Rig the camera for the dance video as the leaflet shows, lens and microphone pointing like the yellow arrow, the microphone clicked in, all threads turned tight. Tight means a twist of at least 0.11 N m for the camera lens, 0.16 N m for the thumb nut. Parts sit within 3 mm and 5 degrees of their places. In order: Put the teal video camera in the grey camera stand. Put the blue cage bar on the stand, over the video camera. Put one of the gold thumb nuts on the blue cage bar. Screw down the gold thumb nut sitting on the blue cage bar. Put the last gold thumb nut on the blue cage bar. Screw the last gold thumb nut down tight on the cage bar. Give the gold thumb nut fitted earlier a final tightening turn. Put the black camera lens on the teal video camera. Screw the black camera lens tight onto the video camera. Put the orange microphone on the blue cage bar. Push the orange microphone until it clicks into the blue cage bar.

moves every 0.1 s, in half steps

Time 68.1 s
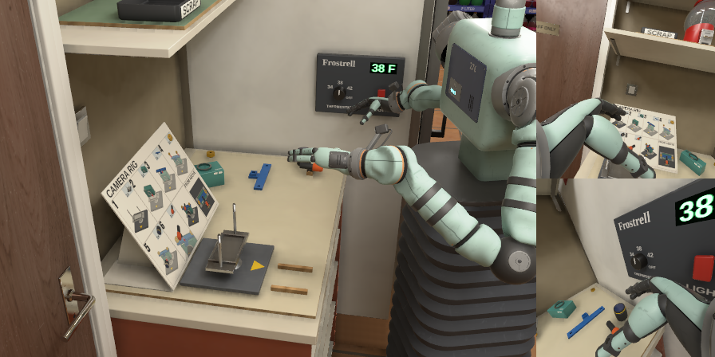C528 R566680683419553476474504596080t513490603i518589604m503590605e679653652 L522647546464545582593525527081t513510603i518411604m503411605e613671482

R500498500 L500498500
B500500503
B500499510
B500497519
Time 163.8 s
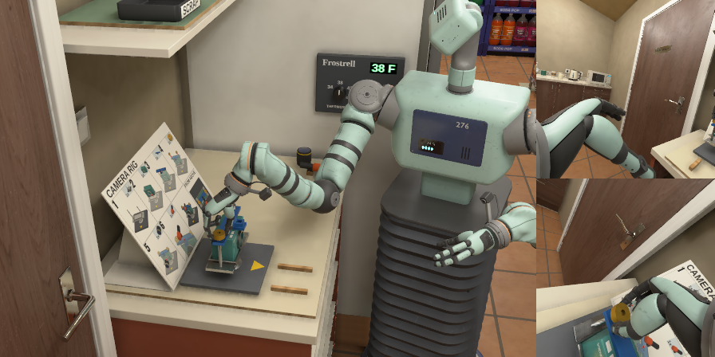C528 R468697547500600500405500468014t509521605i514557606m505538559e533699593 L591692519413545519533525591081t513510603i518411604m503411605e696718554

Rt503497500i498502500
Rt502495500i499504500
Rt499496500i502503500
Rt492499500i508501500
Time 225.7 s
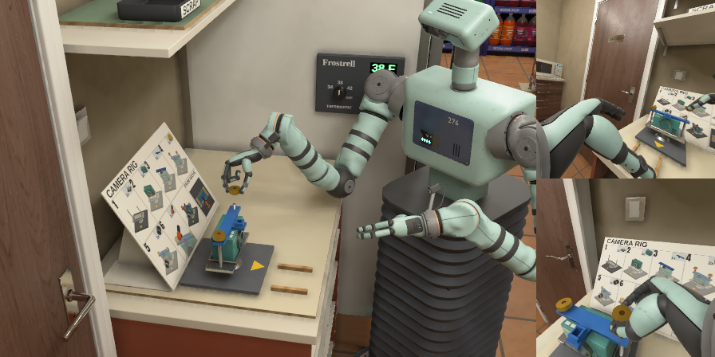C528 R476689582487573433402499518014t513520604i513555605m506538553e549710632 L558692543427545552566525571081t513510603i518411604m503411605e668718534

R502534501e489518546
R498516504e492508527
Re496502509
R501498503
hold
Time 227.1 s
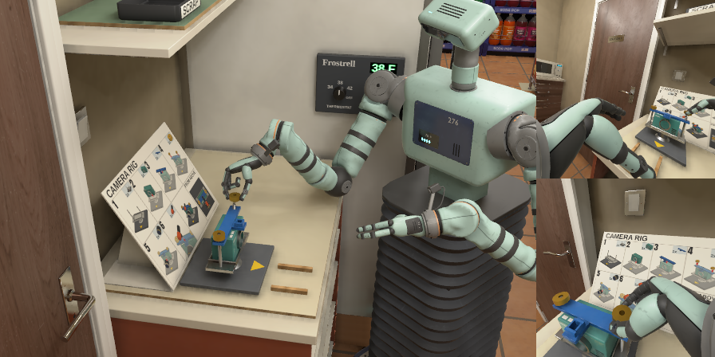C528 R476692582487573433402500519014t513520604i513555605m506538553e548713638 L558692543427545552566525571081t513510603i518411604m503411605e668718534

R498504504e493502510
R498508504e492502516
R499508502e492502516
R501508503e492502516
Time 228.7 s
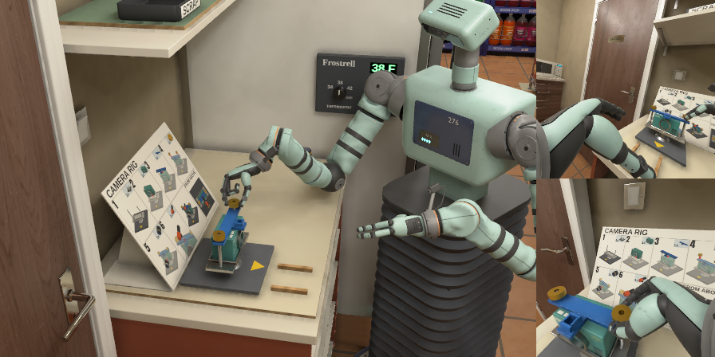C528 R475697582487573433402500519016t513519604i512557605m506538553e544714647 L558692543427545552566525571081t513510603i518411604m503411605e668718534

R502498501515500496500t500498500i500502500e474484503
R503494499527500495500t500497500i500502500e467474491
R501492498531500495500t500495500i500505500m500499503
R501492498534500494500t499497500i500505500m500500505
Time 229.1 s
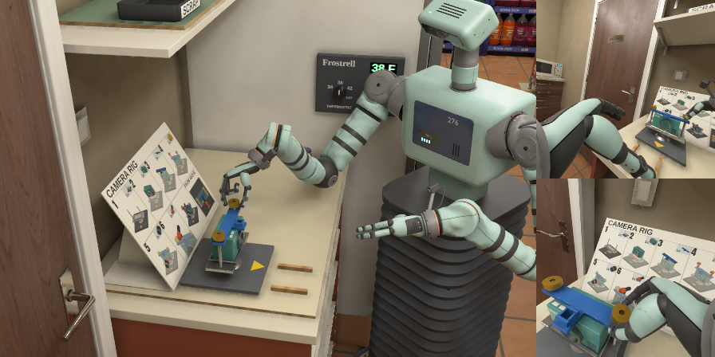C528 R475697582490585449402500519021t513515604i512561605m506537554e539709645 L558692544427545552566525571081t513510603i518411604m503411605e668718534

R503494499534500494500m500500505
R504494497534500494500m500500505e480466468
R502494496534500494500m500499504e474464476
R501494498534500494500m500499504
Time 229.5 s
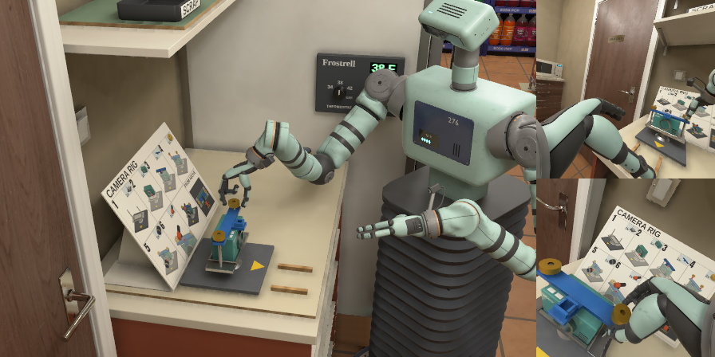C528 R475697582495596473402500519023t512514604i512563605m506537560e535702638 L558692543427545552566525571081t513510603i518411604m503411605e668718534

R501494498534500494500
R501494498532502493500
R503494499529502494500
R503496499524500496500
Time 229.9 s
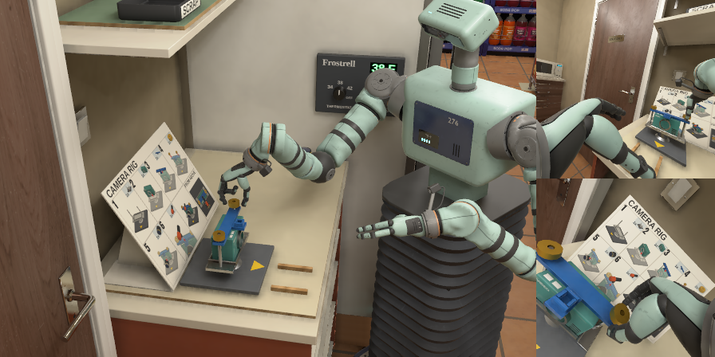C528 R475696582499600497402500520023t512514604i512564605m506536562e534696630 L558692543427545552566525571081t513510603i518411604m503411605e668718534

R502496501514500498500
hold
hold
Rt500503500i500497500
Rt500505500i500495500
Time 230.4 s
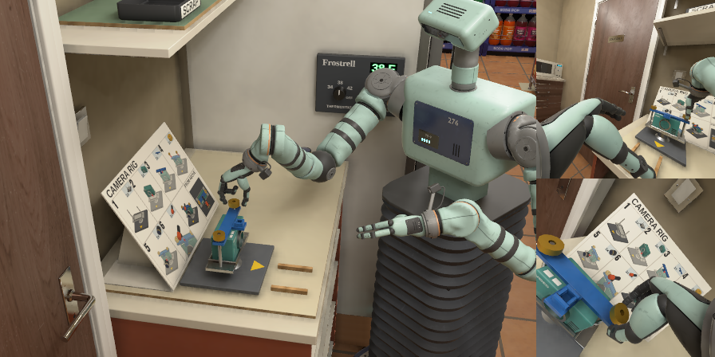C528 R475696582500600501402500520022t512515605i512563605m506536562e534695628 L558692544427545552566525571081t513510603i518411604m503411605e668718534

Rt500505500
Rt500505500i500495500
Rt500504500i501500500
Rt500504500i500501500
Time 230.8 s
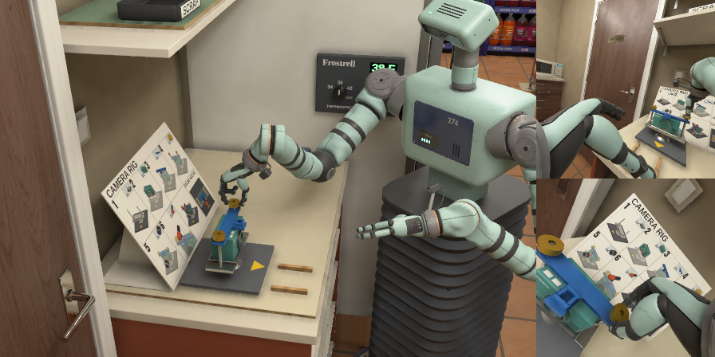C528 R476696582500600501402500520016t512520605i513561605m506536562e534695628 L558692543427545552566525571081t513510603i518411604m503411605e668718534

Ri501496499
Rt501506498i501492498m500500498
Rm500500497
Rt501506498i501492499
Rm500500497
Rt501507499m500500497
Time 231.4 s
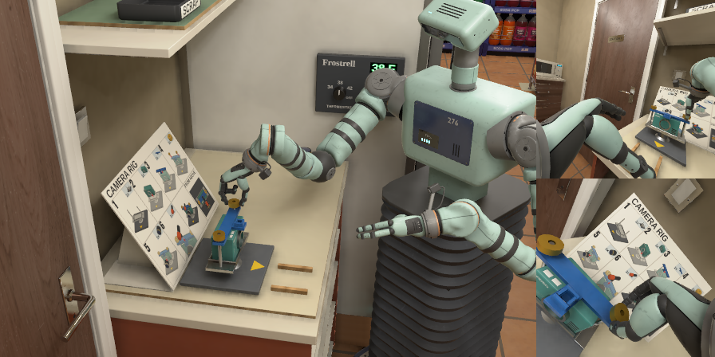C528 R475696582500600501402500520014t512520604i513558605m506536559e534695628 L558692543427545552566525571081t513510603i518411604m503411605e668718534

hold
hold
Rm500500497
hold
hold
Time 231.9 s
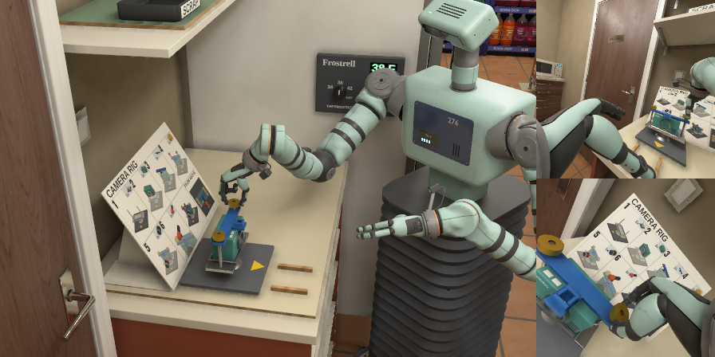C528 R475696582500600501402500520014t512520604i513558605m506536555e534695628 L558692543427545552566525571081t513510603i518411604m503411605e668718534

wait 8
R502498501
hold
R502498501
hold
hold
Rt500503499i500497499m500500501
Rt500496500i500504500m500500502
Rt499495500i502505500m500500503
Rt494497500i507503500
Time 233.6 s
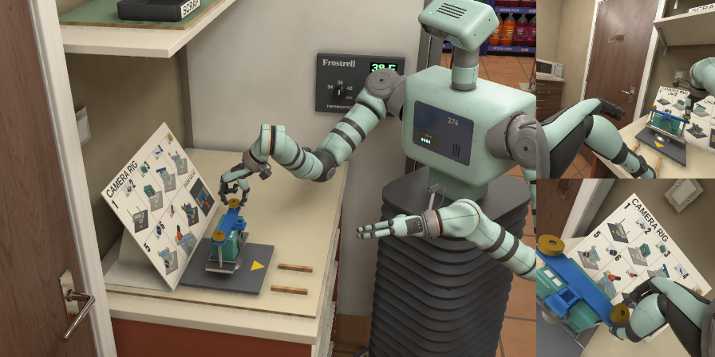C528 R475696582500600501402500520018t512518604i513561605m506536556e534695628 L558692543427545552566525571081t513510603i518411604m503411605e668718534

Rt488501500i512498500m500500502
Rt485506500i514494500m500500502
Rt489508500i510493500
Rt496509500i503492500
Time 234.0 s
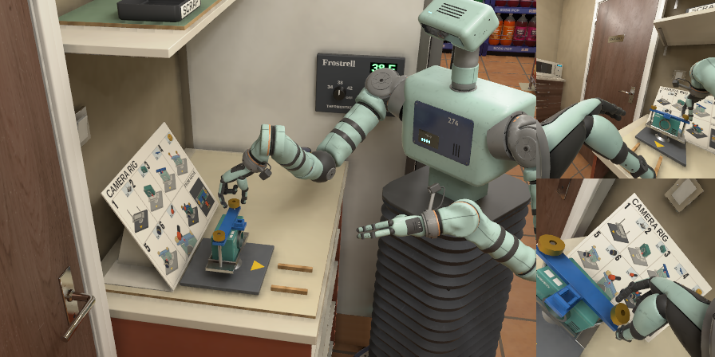C528 R475696582500600501402500520014t498521604i528558605m506536559e534695628 L558692543427545552566525571081t513510603i518411604m503411605e668718534

Rt504510500i497491499m500500501
Rt507510499i494490498
Rt507506500i495494499m500500501
Rt507504500
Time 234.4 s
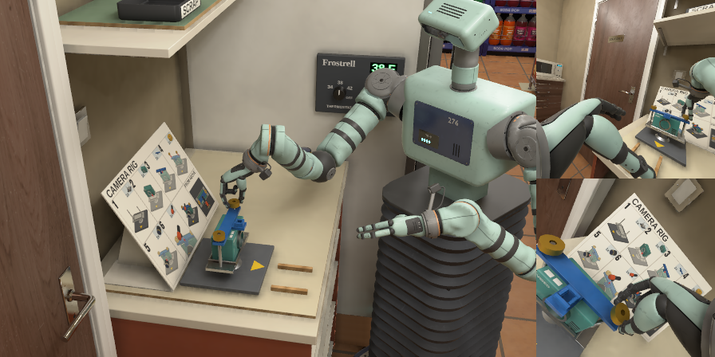C528 R476697582500600501402500520004t499527604i526552605m506536560e534695628 L558692543427545552566525571081t513510603i518411604m503411605e668718534

Rt508503500i495496499
Rt509503499i494496498
Rt510504499i493496498
Rt511504499i493496498
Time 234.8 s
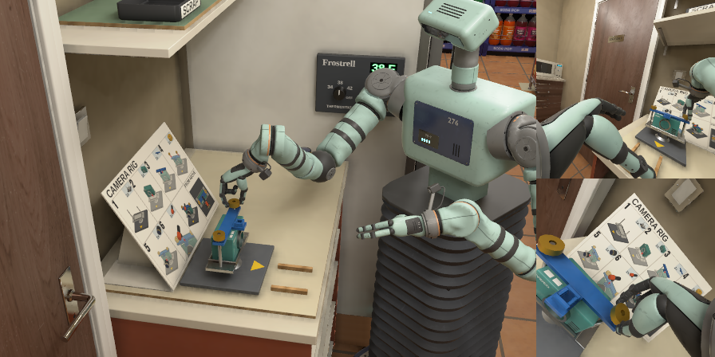C528 R475697582500600501402500520010t503524604i522555606m506536560e534695628 L558692543427545552566525571081t513510603i518411604m503411605e668718534

Rt511506498i493495498m500500501
Rt510507498i494494498
Rt508507498
Rt504498500i497502500
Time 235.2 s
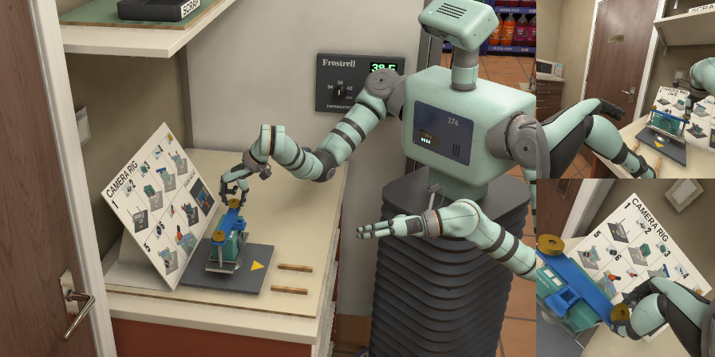C528 R475697582500600501402500520013t512521605i513558605m506536561e534695628 L558692544427545552566525571081t513510603i518411604m503411605e668718534

Rt502495500i498505500
Rt501495500i499505500
Rt496496500i504504500
Rt489500500i510500500
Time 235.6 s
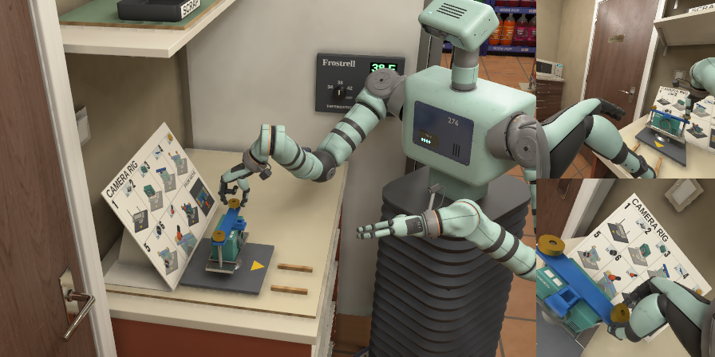C528 R475696582500600501402500520020t513517605i513563605m506536561e534695628 L558692543427545552566525571081t513510603i518411604m503411605e668718534

Rt484505500i515495500
Rt485507500i514493500
Rt493508500i508492500
Rt501510499i500491499
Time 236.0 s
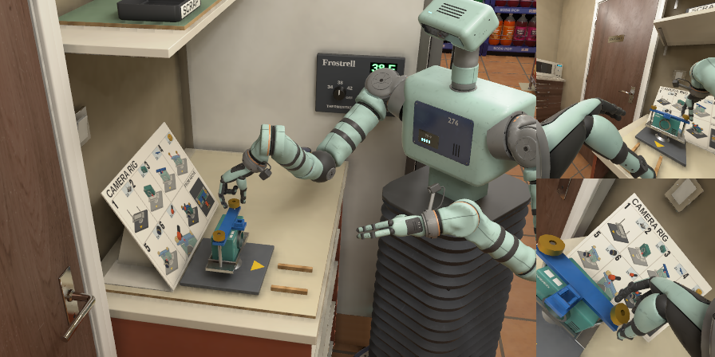C528 R475696582500600501402500520012t496521605i529557606m506536561e534695628 L558692543427545552566525571081t513510603i518411604m503411605e668718534

Rt507511499i495490498
Rt508507499i494492498
Rt507504500i496495499
Rt507503500i495496499
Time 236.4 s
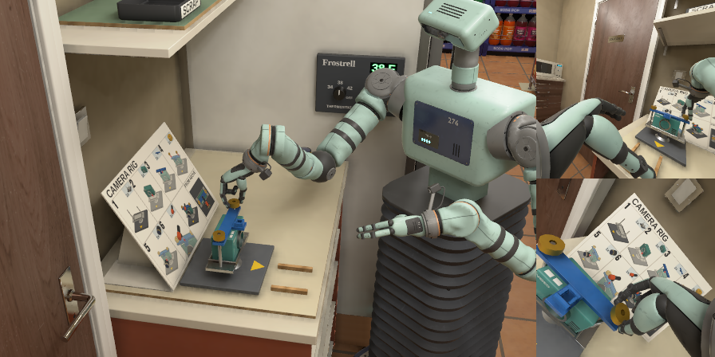C528 R475697582500600501402500520005t500527604i526552605m506536561e534695628 L558692543427545552566525571081t513510603i518411604m503411605e668718534

Rt508503499i495497498
Rt509504499i493497498
Rt510504498i493496498
Rt511505499i493496499
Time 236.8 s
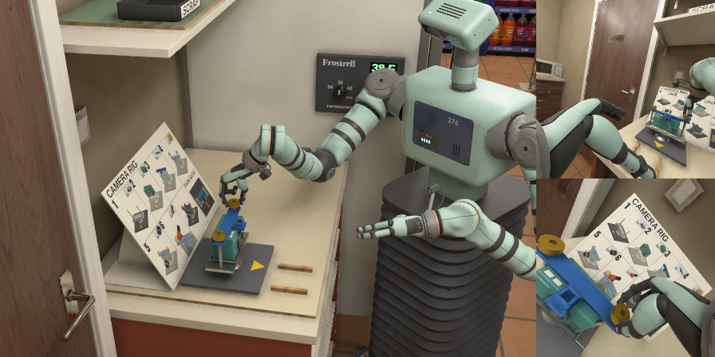C528 R475697582500600501402500520010t505523604i520556605m506536561e534695628 L558692543427545552566525571081t513510603i518411604m503411605e668718534

Rt510506498i494495498
Rt509507498i495494498
Rt505499500i496501500
Rt503496500i498504500
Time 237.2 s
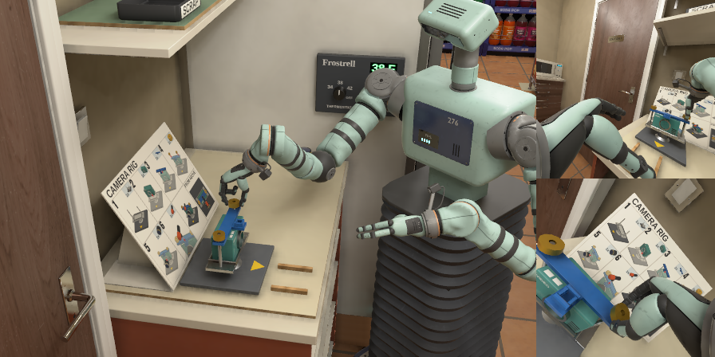C528 R475697582500600501402500520013t513521604i513558605m506536561e534695628 L558692544427545552566525571081t513510603i518411604m503411605e668718534

Rt502495500i499506500
Rt498496500i502504500
Rt492498500i508502500
Rt485503500i513497500
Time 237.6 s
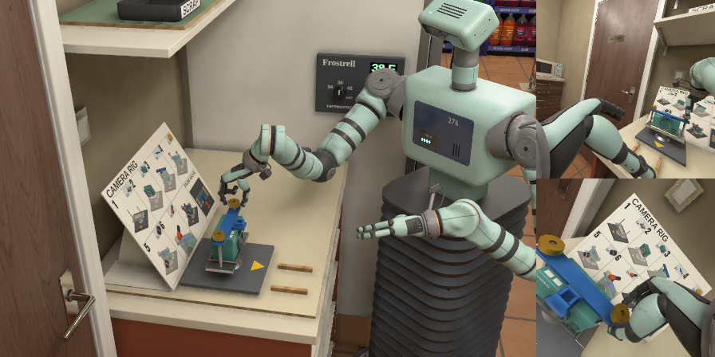C528 R475696582500600501402500520020t512517604i515563605m506536561e534695628 L558692543427545552566525571081t513510603i518411604m503411605e668718534

Rt484506500i515494500
Rt489508500i510492500
Rt498509500i503491500
Rt504510499i496490498
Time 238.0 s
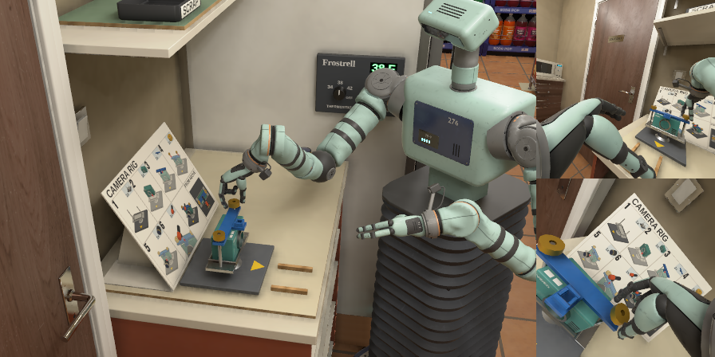C528 R475696582500600501402500520010t497523605i529555606m506536561e534695628 L558692543427545552566525571081t513510603i518411604m503411605e668718534

Rt507510499i494490498
Rt507505500i495495499
Rt507504500i496496499
Rt508503499i495497498
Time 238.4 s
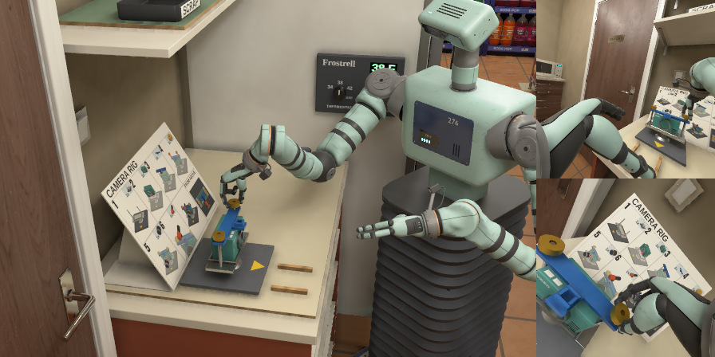C528 R475696582500600501402500520005t500527605i525552605m506536561e534695628 L558692543427545552566525571081t513510603i518411604m503411605e668718534

Rt509503499i494497498
Rt510503498i493496498
Rt510504498i493496498
Rt510505498i493495498
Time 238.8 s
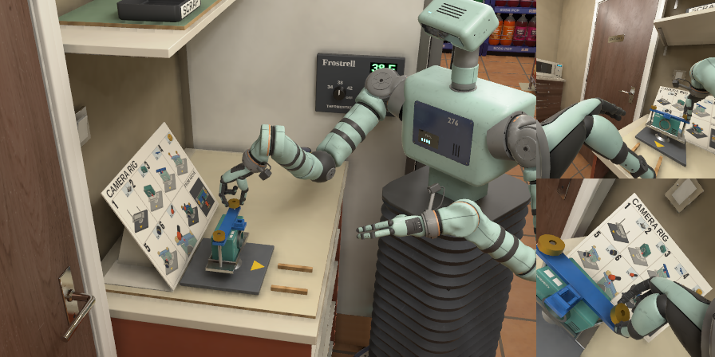C528 R475697582500600501402500520011t506523604i519556605m506536561e534695628 L558692543427545552566525571081t513510603i518411604m503411605e668718534

Rt509507498
Rt508507499i497493499
Rt504498500i498503500
Rt502495500i498505500
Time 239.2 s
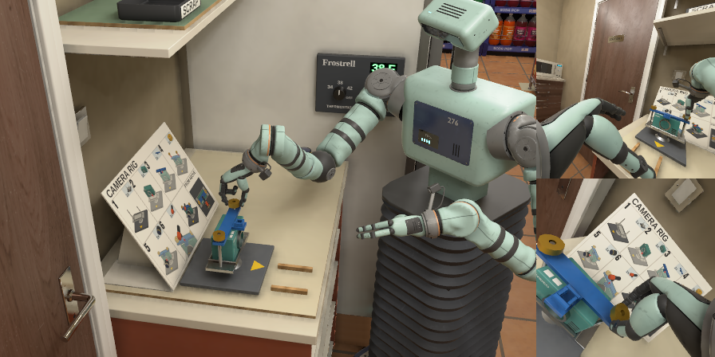C528 R475697582500600501402500520013t513521604i513558605m506536561e534695628 L558692544427545552566525571081t513510603i518411604m503411605e668718534

Rt500495500i500505500
R502498501t494497500i505503500
Rt488501500i512499500
Rt484505500i515495500
